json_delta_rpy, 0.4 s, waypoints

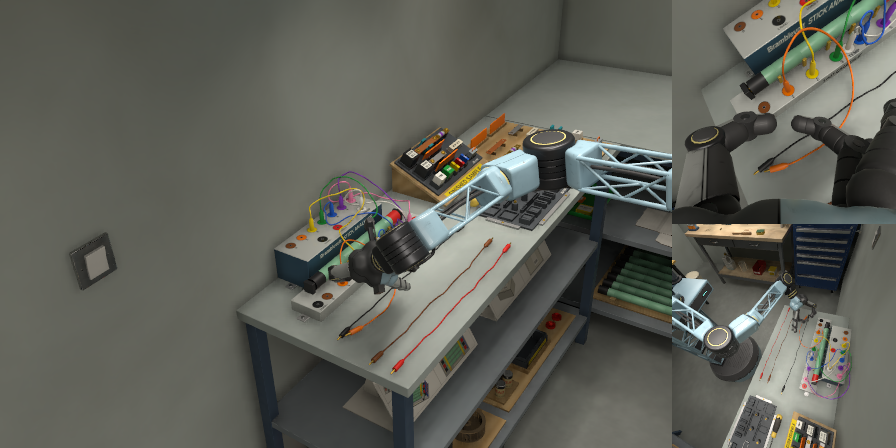R 864 158 102, 64 -35 -69, -65 -72 -23, 17, tips 0 -21 158, 30 125 156, 0 19 160, -30 124 158. Base. Camera 141 1331 1099, 46 -71 -52, -86 -51 -7

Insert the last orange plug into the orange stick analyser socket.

{"arm": {"position": {"x": -20.5, "y": 23.9, "z": 0.2}, "rotation": {"roll": 16.2, "pitch": 14.5, "yaw": -11.4}, "thumb": {"thumb_x": 0.0, "thumb_y": -0.6, "thumb_z": 0.2}, "index": {"index_x": 0.0, "index_y": -0.1, "index_z": 0.1}, "middle": {"middle_x": 0.0, "middle_y": 0.1, "middle_z": 0.2}, "ring": {"ring_x": 0.0, "ring_y": 1.6, "ring_z": -0.8}}, "base": {"forward": -0.1, "left": 0.0, "turn_left": 0.0}}
